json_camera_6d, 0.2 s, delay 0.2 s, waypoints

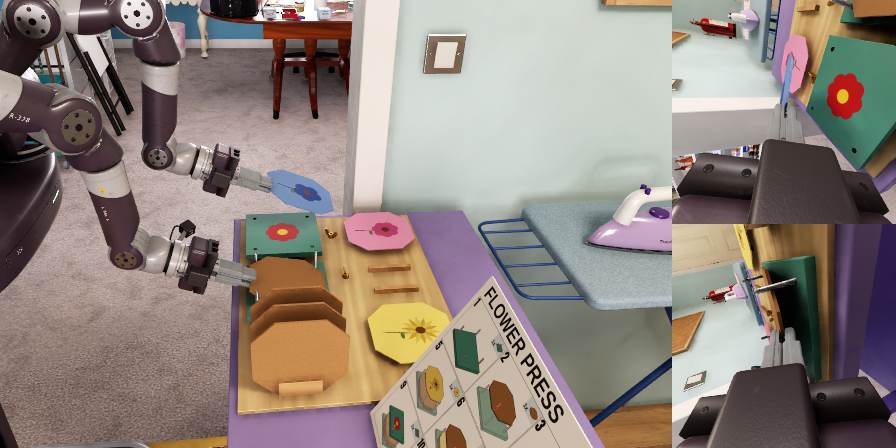R -167 103 1105, 91 27 31, -39 80 46, 5. L -148 -84 1220, 91 28 32, -40 79 46, 2. Base. Camera 739, 4 -84 -54
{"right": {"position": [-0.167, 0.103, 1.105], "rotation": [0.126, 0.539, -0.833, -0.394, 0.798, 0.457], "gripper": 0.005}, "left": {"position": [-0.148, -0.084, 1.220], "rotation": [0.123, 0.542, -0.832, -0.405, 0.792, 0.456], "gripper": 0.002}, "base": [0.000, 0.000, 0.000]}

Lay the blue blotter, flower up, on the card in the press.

{"right": {"position": [-0.167, 0.108, 1.109], "rotation": [0.133, 0.536, -0.833, -0.397, 0.799, 0.451], "gripper": 0.013}, "left": {"position": [-0.147, -0.083, 1.220], "rotation": [0.123, 0.542, -0.832, -0.404, 0.793, 0.456], "gripper": 0.000}, "base": [0.000, 0.000, 0.000]}
